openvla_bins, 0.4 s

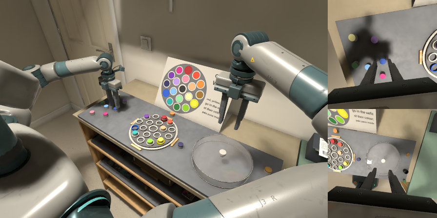R 223 45 622, 2 80 60, 81 34 -47, 44. L -280 -23 1036, 1 79 61, 81 35 -47, 40. Base. Camera 664, -1 -80 -61

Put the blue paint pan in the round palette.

128 128 128 128 128 128 88 129 134 132 128 128 128 79 128 128 128
